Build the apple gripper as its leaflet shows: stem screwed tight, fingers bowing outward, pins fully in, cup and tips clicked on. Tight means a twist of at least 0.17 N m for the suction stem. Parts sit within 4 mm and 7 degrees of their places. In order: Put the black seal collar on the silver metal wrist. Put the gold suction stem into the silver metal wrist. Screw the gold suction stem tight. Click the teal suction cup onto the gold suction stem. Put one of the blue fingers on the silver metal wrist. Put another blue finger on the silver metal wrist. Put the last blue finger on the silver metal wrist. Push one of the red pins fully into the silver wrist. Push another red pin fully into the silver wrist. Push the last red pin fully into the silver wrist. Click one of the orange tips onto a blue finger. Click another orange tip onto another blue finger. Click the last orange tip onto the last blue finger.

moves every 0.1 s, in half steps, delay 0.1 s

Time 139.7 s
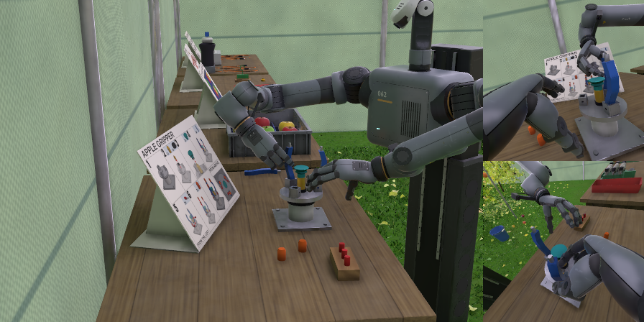C518 R530622644559572535529521407017t517523623i526569625m506544574r487541566e523594733 L558631609454578542588545512096t517513622i529394623m506393625r482393621e671560568

R479472488e494480476
R481476489
R487484493
R494492496
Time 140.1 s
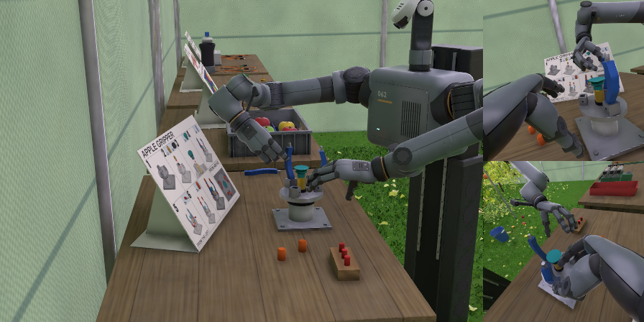C518 R527617642559572535529522407017t517523623i526569625m506544574r487541566e522591730 L558631609454578542588545512096t517513622i529394623m506393625r482393621e671560568

R498498500
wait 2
R500498500 L500498500
R500490500e500490500 L500490500e500490500
R500476500e500476500 L500476500e500474500
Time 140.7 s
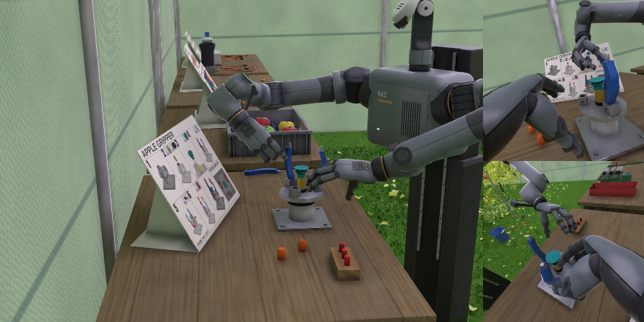C518 R526617642559572535529522407017t517523623i526569625m506544574r487541566e522590729 L558631609454578542588545512096t517513622i529394623m506393625r482393621e672559568

R500460500e500464500 L500460500e500460502
R502450502e500460498 L502452500e502454504
R500454502e500460500 L502454500e502456502
R500458500e500458500 L500458502e500458500
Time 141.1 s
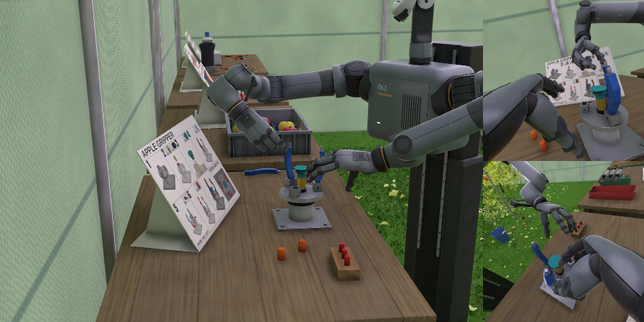C518 R526608642559573535529522407017t517523623i526569625m506544574r487541566e522582729 L558622609454578542588545512096t517513622i529394623m506393625r482393621e672550568

R500464498e500460500 L500464502e498462498
R500460500e500458500 L500460500e500460500
R500464500e500462500 L500464500e500462498
R500476500e500470500 L500476500e496474496
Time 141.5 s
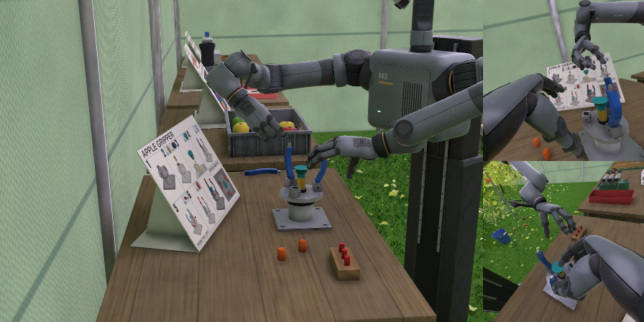C518 R526600642559572535529522407017t517523623i526569625m506544574r487541566e522573729 L557613609454578542588545512096t517513622i529394623m506393625r482393621e672542568

hold
hold
hold
hold
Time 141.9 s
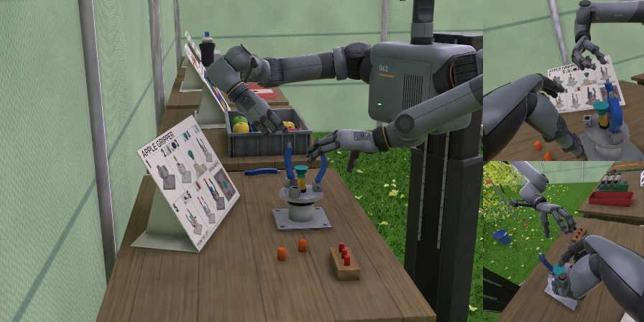C518 R526598642559572535529522407017t517523623i526569625m506544574r487541566e522571729 L557612609454578542588545512096t517513622i529394623m506393625r482393621e671540568

R502498502
R502498506500498500500t500495500i501505500 L502498498
R499498514500494500500 L499500492500502500500
R498500530498486502500t500496500 L493504480500504500500
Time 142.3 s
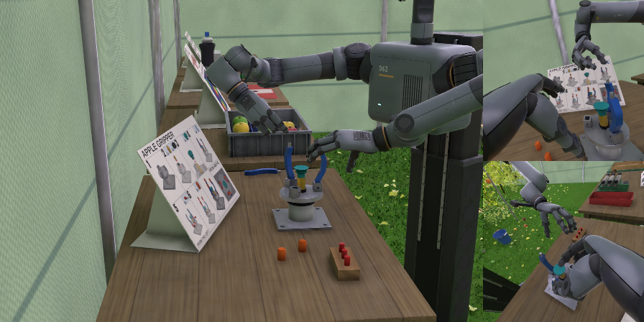C518 R527598643559572536530522407020t517521623i526571625m506544574r487541566e522571730 L558611609454578542588545512096t517513622i529394623m506393625r482393621e671539568

R498500550496474504500 L487506463500508500500
R499502566496462506500 L481510439500518500500
R500504576494450506500 L473516408498534500500
R500508580492440507500e502488522 L470520394498542498500
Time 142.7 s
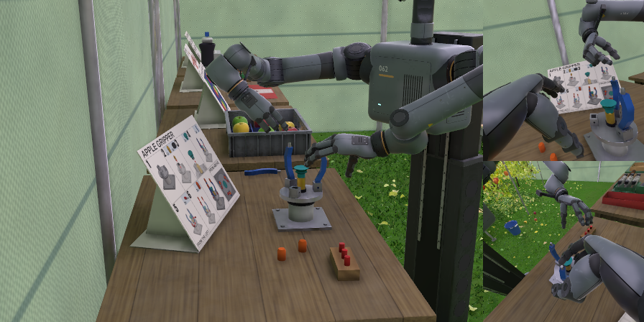C518 R526598654547576545548521415024t517519623i526574625m506544574r487541566e522571734 L555613599458578546589546503096t517513622i529394623m506393625r482393621e660533568

R498510578490436507500e500464524 L473518400500536496500
R500512578490434507500e500446532 L478514423500524498500
R502516580490436505500e502446532 L486508453498512500500
R504518582490436505500e509450537 L496502476498504500500
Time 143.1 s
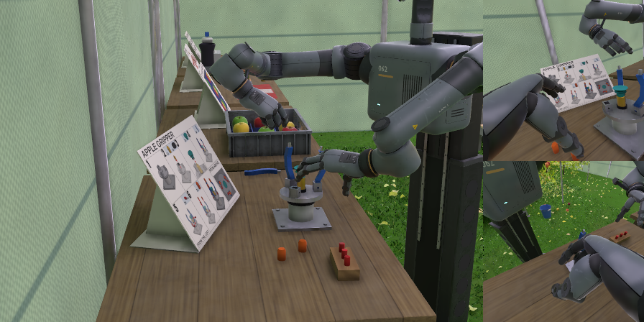C518 R524601672519581556581519444024t517519623i526574625m506544574r487541566e523562741 L550617580471579555587545481096t517513622i529394623m506393625r482393621e645535568

R504522584488434503500e513448543
R502528584488434501500e515456543
R498530582488436499500e520468549
R498532584490436497500e524474554
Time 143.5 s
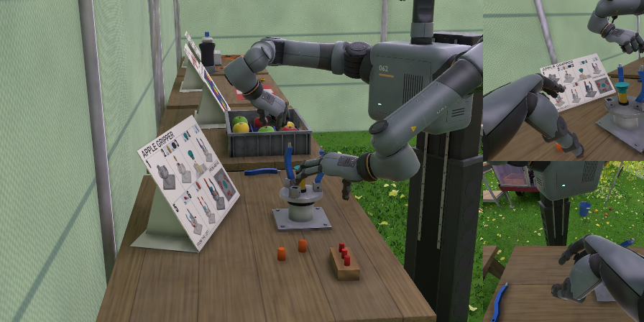C518 R524607690492586551598517486024t517519623i526574625m506544574r487541566e526553751 L550617578472579554587545480096t517513622i529394623m506393625r482393621e644535568

R499536588490436497500e528482558
R499538588490436497500
R499542590490434495500
R497544590491434493500
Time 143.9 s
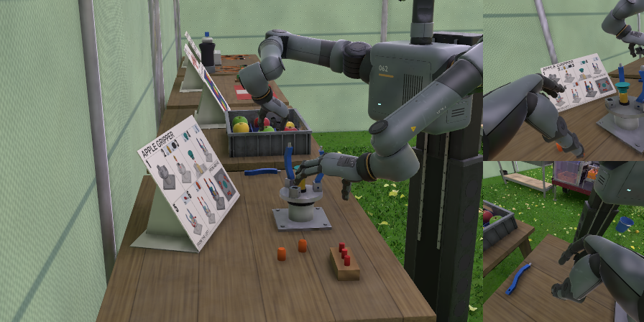C518 R522614705475589537595515526024t517519623i526574625m506544574r487541566e531551761 L550617578472579554587545480096t517513622i529394623m506393625r482393621e644535568

R497548590491436493500
R498544576493446492500
R500528548498466494500
R500514524500482498500
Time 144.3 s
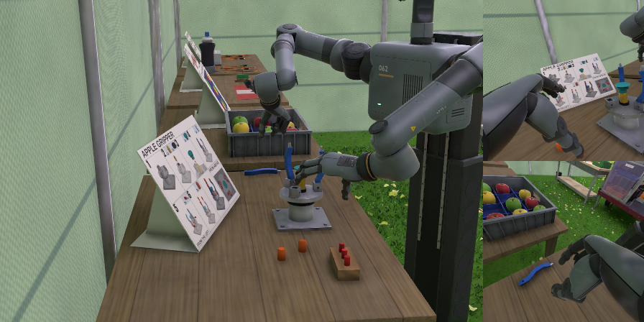C518 R522624724468593516573513567024t517519623i526574625m506544574r487541566e544547776 L550617578472579554587545480096t517513622i529394623m506393625r482393621e644535568

R497510514500488500500
R497512514500488498500
R499512516498488498500 L500500500
R499512516498490498500e513510515
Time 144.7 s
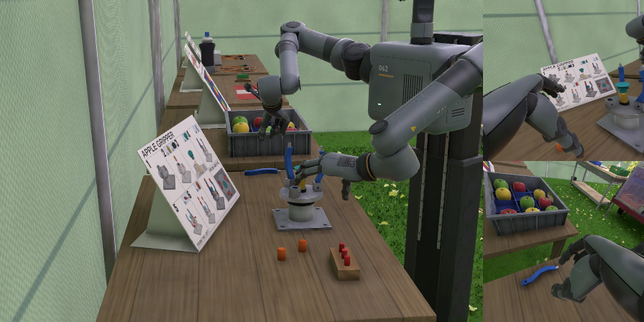C518 R521627727468594513566513574024t517518623i526574625m506544574r487541566e546546778 L549617578472579554587545480096t517513622i529394623m506393625r482393621e644535568

R499510518500490498500e516520521
R499512518500488498500e515518517
R499512516500488498500e515512517
R499512516500488498500e515512517
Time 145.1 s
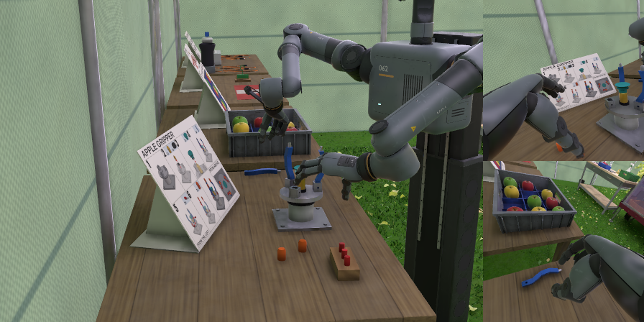C518 R521629731468594509560513579024t517518623i526574625m506544574r487541566e549549782 L549617578472579554587545480096t517513622i529394623m506393625r482393621e644535568

R500518522500484498500e519510519
R500522526498482498500e523502516
R500522528498482496500e523480510
R500530528500476496500e521496514
